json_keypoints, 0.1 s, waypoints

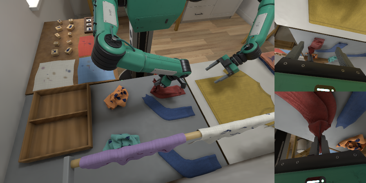R 409 -38 72, -30 -40 -87, 79 -61 0, 8. L 457 296 120, 0 -64 -77, 100 0 0, 92. Base. Camera 826 -283 719, -50 15 -85, 24 97 3
{"right": {"points": [445.1, 9.8, 176.4, 398.4, -29.3, 72.1, 420.4, -46.1, 72.2]}, "left": {"points": [457.3, 372.6, 211.7, 512.6, 295.7, 119.3, 401.1, 295.7, 119.8]}, "base": [0.0, 0.0, 0.000]}

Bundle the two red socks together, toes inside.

{"right": {"points": [459.7, 33.2, 165.4, 409.2, -18.4, 68.6, 430.4, -32.9, 68.7]}, "left": {"points": [458.4, 371.7, 212.5, 513.1, 295.2, 119.5, 401.6, 295.3, 120.6]}, "base": [0.5, -0.3, 0.000]}
